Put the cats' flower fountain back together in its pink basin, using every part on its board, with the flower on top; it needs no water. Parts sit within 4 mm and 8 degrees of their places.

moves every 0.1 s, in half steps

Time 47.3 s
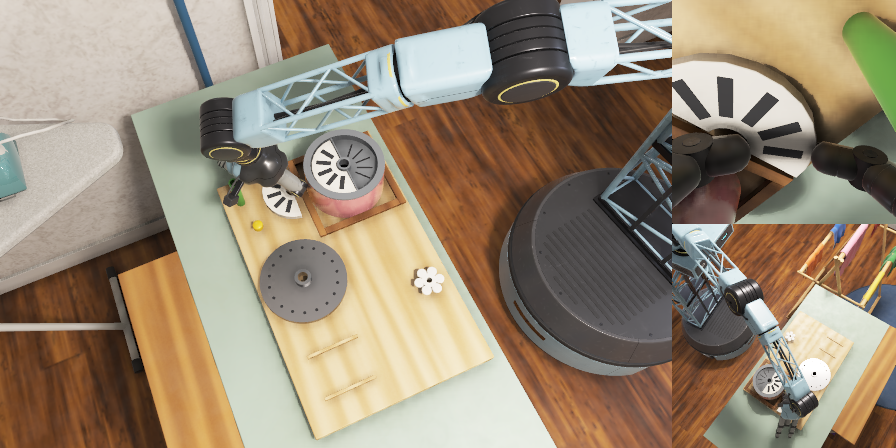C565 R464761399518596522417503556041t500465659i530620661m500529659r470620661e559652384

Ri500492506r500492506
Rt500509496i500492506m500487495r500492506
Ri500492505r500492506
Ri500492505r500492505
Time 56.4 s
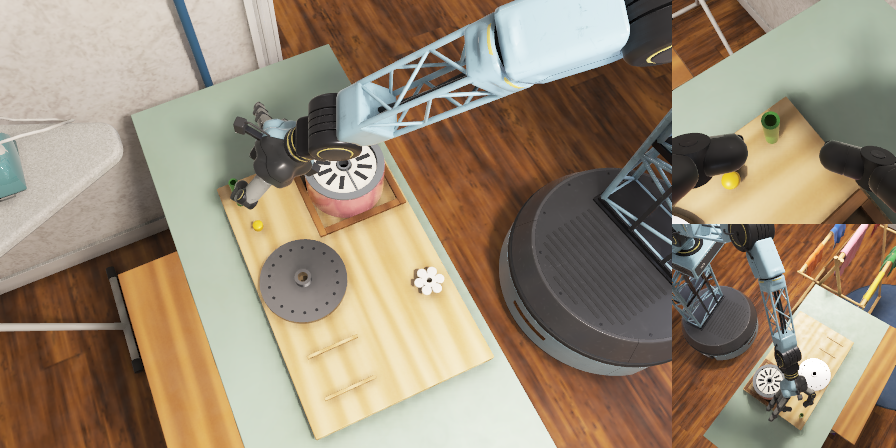C565 R454734388438576519529499596049t500463660i530623658m500535661r470624657e580602358

R460520499503470520500
R470524497499482513500
R481520500
R492512503
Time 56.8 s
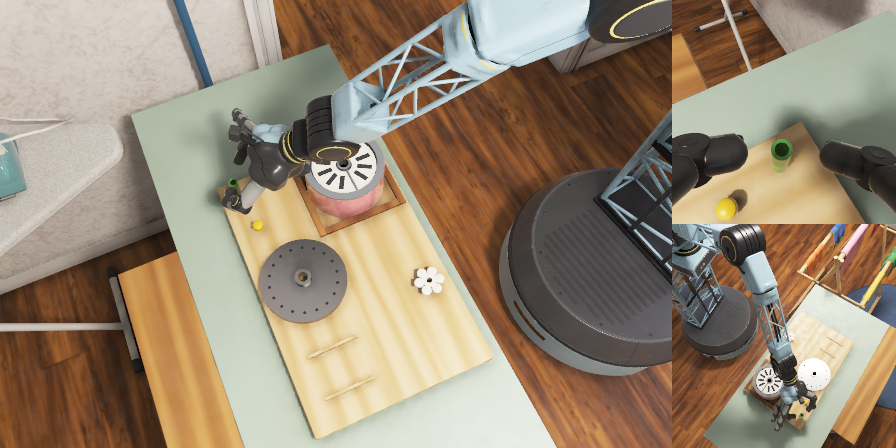C565 R446738387430570510514500599049t500463660i530623658m500535661r470624657e575605369

hold
hold
hold
R500500500500498500500
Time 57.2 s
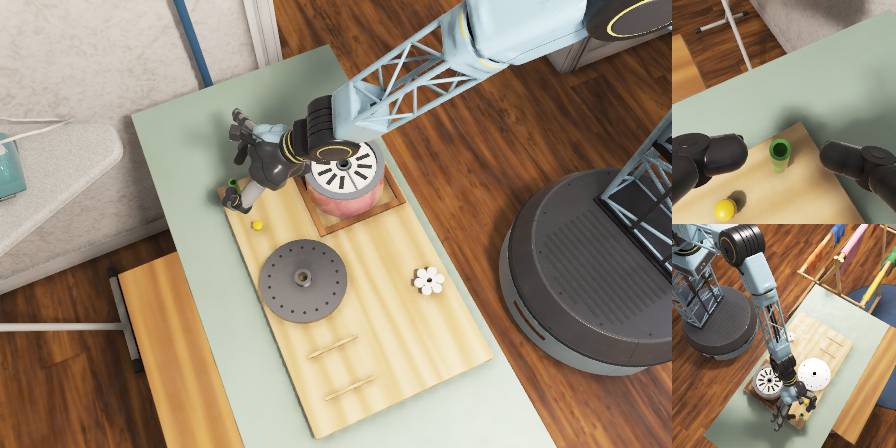C565 R446739388429570510514500599049t500463660i530623658m500535661r470624657e574605370

hold
R500500500500500500500
R497506499t500503498m500497499
R491516501t500505498m500495499
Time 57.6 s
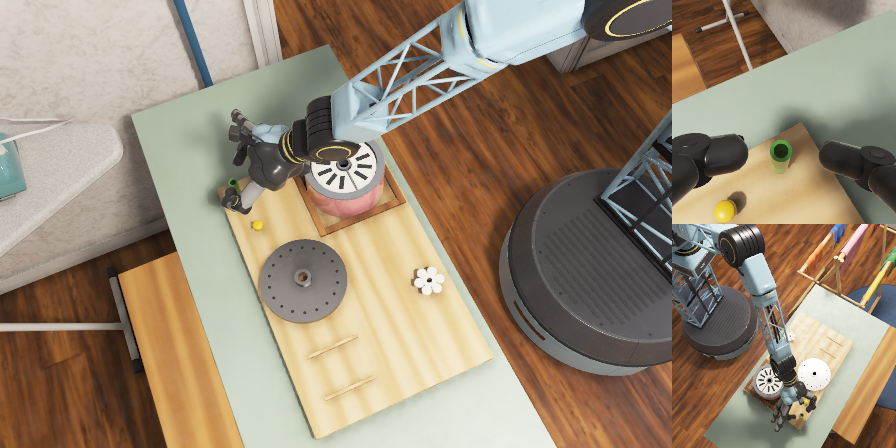C565 R446739388429570510514500599047t500464659i530623658m500534661r470624657e574606371

R489524505
R490528504m500496499
R494526501t500502500m500495500
R498524501t500502500m500499500
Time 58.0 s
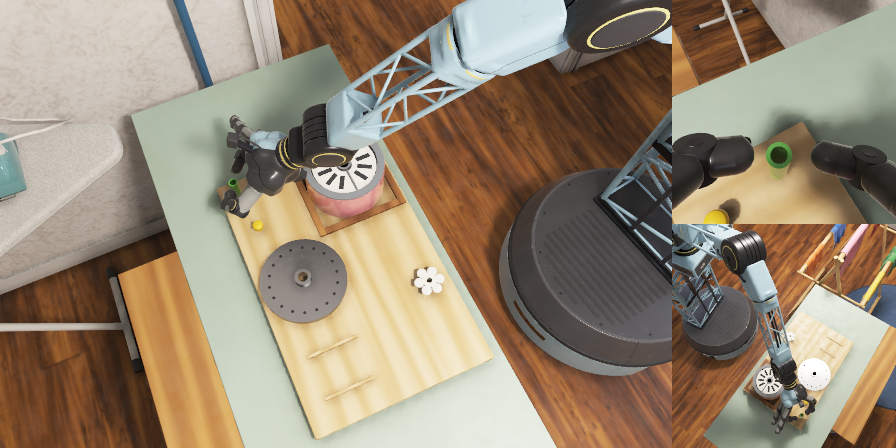C565 R444746388429570510514500599037t500467658i530623658m500528660r470624657e571611371

R498516501t500504499i500501499m500497498r500499501
R500508500t500501500m500498500r500500499
R500504500m500499500
Rt500503499i500500499m500495498r500497502
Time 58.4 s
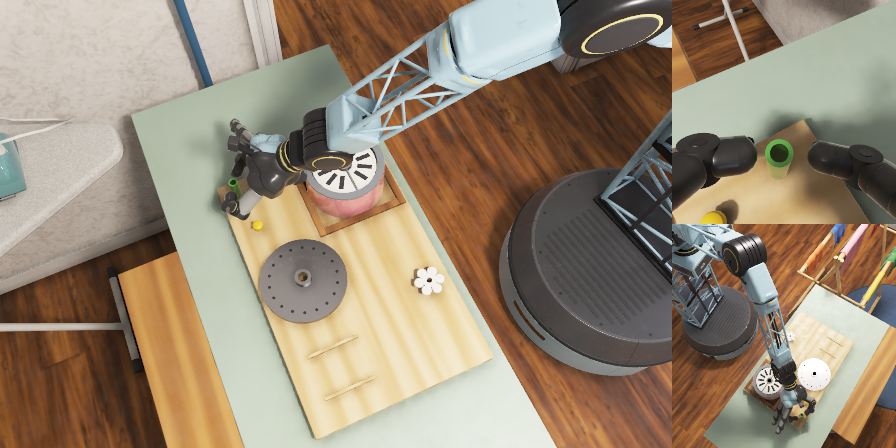C565 R444747388429570509514500599034t500469658i530622659m500527660r470623657e571613371

Rt500501500i500502498m500500501r500501499
Rt500501500m500498500r500501500
Rt500501501i500503497m500502502
Rt500503500i500504496m500497500r500501500
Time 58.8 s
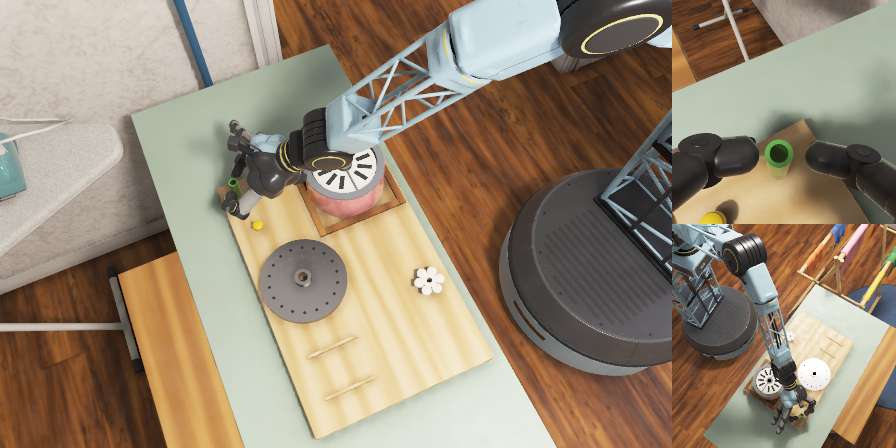C565 R444747388429570509514500599031t500471658i530620661m500525660r470625657e571613371

Rt500505500m500495500
Rt500505500m500495500
Rt500504500m500495500
Rt500503500m500495500
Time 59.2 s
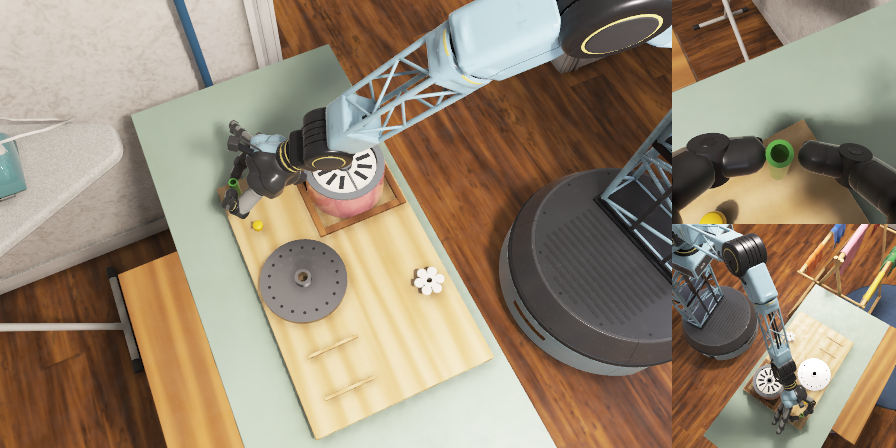C565 R444747388429570509514500599021t500475658i530620661m500520660r470624658e571613371

Rt500503500m500495500
Rt500504500m500495500
Rt500504500m500495500
Rt500500499m500498499r500501499
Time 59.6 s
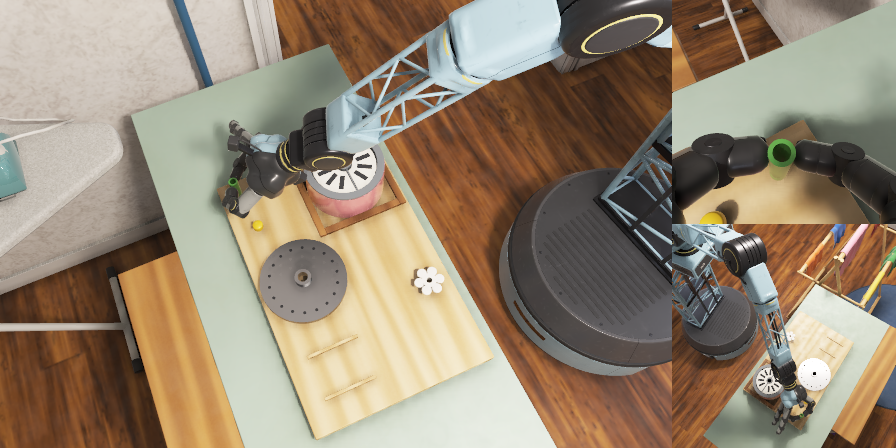C565 R444747388429570509514500599014t500478659i530620661m500516661r470623658e571613371

Rt500502497i500502498m500494496r500498501
Rt500505496i500498502m500490493r500494505
Rt500506497i500495504m500490494r500492506
Rt500507497i500493505m500490495r500493505
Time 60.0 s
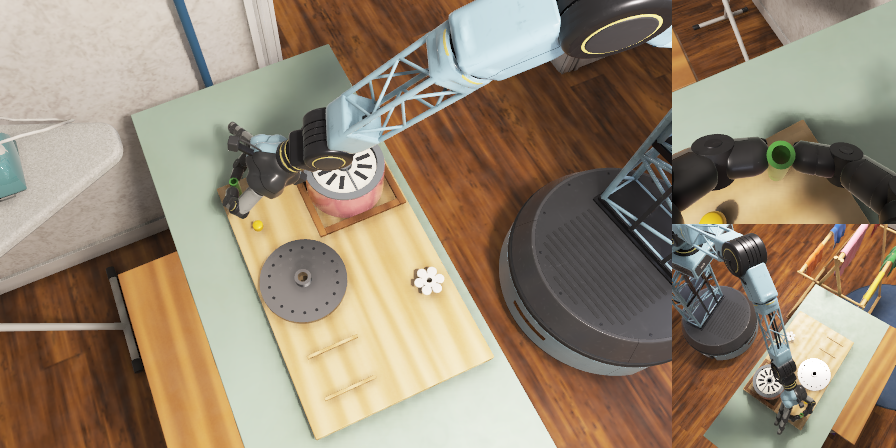C565 R444747388429570509514500599012t500479657i530615665m500514659r470612667e571613371

Rt500507498i500493505r500496503
Ri500493504r500499501
Rt500506498i500493504m500489495
Ri500493504
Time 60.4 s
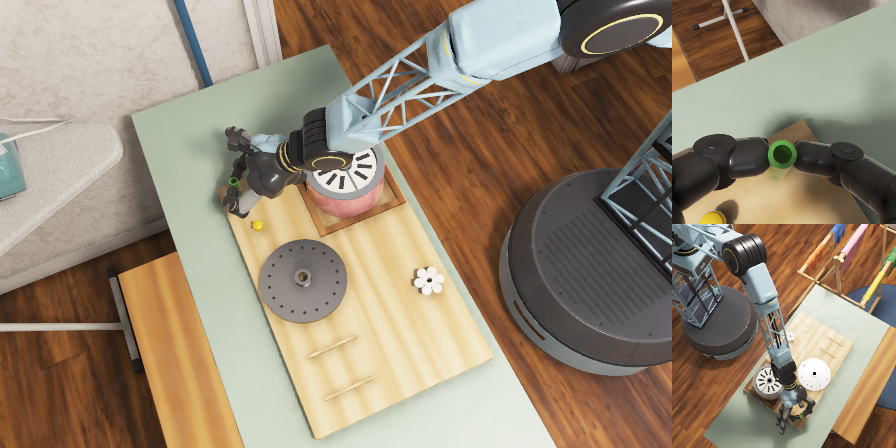C565 R444747388429570509514500599011t500480657i530606671m500514659r470609670e571613371

R503488501i500492504r500499500
R506470501
R523450502501500502500i500494503r500499500e524456485
R547438508502500503500i500494503r500495503e538434478
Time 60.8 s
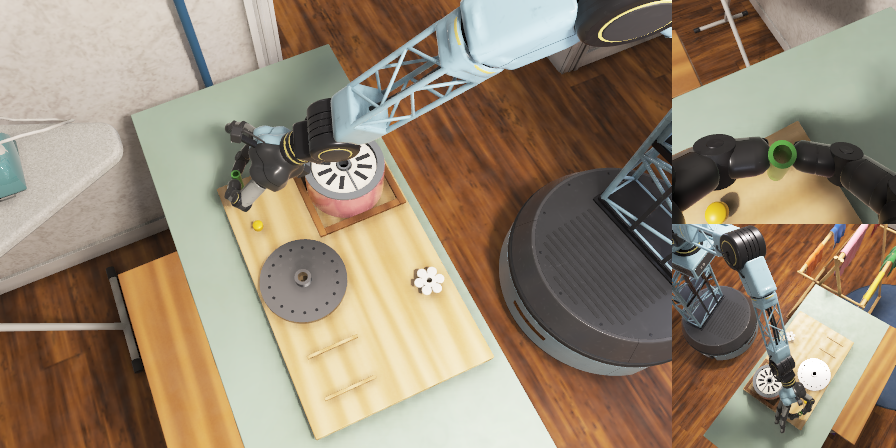C565 R447740389429569510513500599011t500480657i530598675m500514660r470607670e573608371

R573434511504500507500r500493504e548422479
R592436518504502510500e554418480
R603444518504502510500e557422478
R607452520504500510500r500497501e556430479
